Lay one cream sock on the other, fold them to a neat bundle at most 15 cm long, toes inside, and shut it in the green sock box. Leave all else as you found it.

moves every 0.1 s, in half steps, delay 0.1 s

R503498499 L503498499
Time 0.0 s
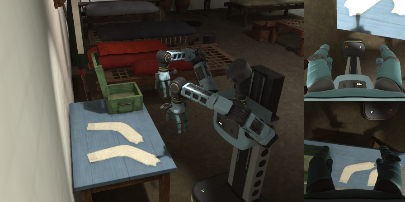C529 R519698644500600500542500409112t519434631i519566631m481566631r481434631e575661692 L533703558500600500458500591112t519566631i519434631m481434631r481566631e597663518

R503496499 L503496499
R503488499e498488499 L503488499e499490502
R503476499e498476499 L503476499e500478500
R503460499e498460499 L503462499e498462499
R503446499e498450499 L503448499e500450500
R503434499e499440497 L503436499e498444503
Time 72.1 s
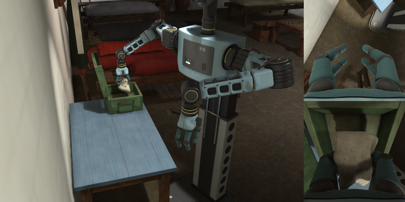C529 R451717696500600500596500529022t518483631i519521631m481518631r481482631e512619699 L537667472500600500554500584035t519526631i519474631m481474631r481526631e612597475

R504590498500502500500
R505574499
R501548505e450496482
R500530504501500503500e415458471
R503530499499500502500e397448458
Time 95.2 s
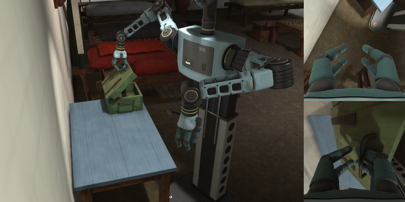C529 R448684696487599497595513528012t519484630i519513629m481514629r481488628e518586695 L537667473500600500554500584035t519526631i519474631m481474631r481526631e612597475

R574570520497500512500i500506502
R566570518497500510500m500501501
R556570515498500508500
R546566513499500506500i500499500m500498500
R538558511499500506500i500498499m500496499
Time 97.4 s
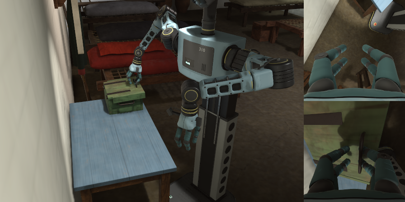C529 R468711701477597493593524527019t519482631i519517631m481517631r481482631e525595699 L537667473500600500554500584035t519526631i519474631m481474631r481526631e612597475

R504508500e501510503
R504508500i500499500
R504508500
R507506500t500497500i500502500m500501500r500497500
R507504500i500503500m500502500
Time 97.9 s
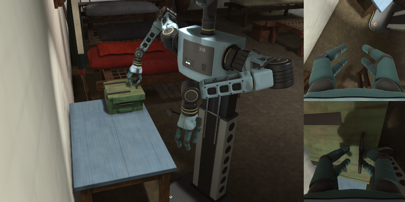C529 R468713701477597493593524527019t519482631i519518631m481517631r481482631e525597699 L537667473500600500554500584035t519526631i519474631m481474631r481526631e612597475

R509500501t500494500i500506500m500506500r500495500
R510498503m500506500r500496500
R511496504t500495500i500506500m500507500r500495500
R514496504t500496500i500505500m500506500r500495500
R514496504t500495500i500506500m500506500r500494500
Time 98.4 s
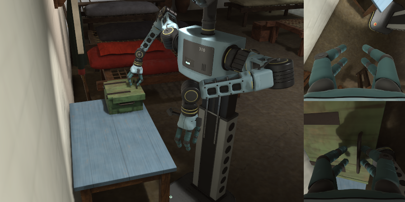C529 R470713702477597493593524528033t519475631i519524631m481524631r481476631e526597699 L537667472500600500554500584035t519526631i519474631m481474631r481526631e612597475

R514496504t500495500i500505500m500505500
R512496503t500497500
hold
R506496501
hold
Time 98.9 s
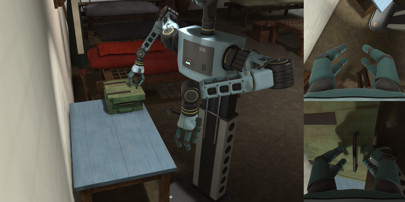C529 R472712702477597493593524527043t519470631i519530631m481530631r481471631e528596699 L537667472500600500554500584035t519526631i519474631m481474631r481526631e612597475

R502498501
hold
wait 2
R502478501500500496500t500499500i500501500m500501500r500499500e496480495
R502456501502500492500t500498500m500502500r500498500e491458488
R498438499503500488500e489446484
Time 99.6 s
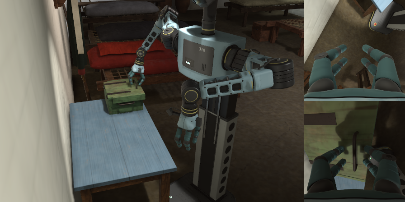C529 R472711702478597493593523527044t519470631i519530631m481530631r481470631e528596699 L537667473500600500554500584035t519526631i519474631m481474631r481526631e612597475

R487430495504500486500i500502500r500498500
R463430488505500484500
R438430480506500482500t500499500i500502500m500501500r500498500
R417432475505500480500
R410432472506500478500t500498500m500502500
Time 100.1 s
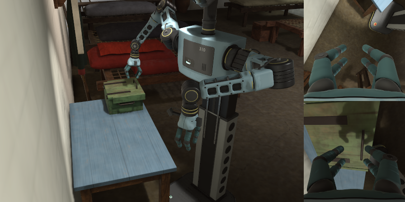C529 R466697701488599497595512528047t519468631i519532631m481531631r481468631e523586696 L537667472500600500554500584035t519526631i519474631m481474631r481526631e612597475

R416440474505500480500t500499500i500501500
R432452478505500484500
R458468485
R479482492
hold
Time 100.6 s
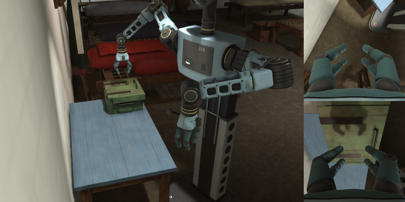C529 R452688696500600500596500528049t519467631i519532631m481533631r481468631e512585693 L536667472500600500554500584035t519526631i519474631m481474631r481526631e612597475

hold
hold
hold
R503500499
hold
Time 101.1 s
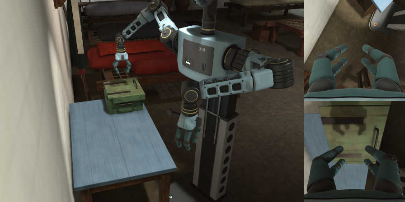C529 R451687696500600500596500528049t519467631i519533631m481533631r481468631e511585693 L537667473500600500554500584035t519526631i519474631m481474631r481526631e612597475

hold
hold
hold
hold
hold
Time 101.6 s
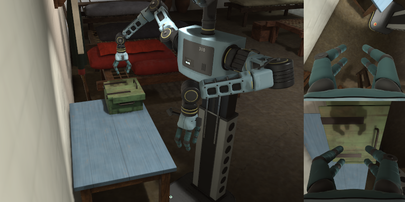C529 R451687696500600500596500528049t519467631i519533631m481533631r481468631e511585693 L537667473500600500554500584035t519526631i519474631m481474631r481526631e612597475

done
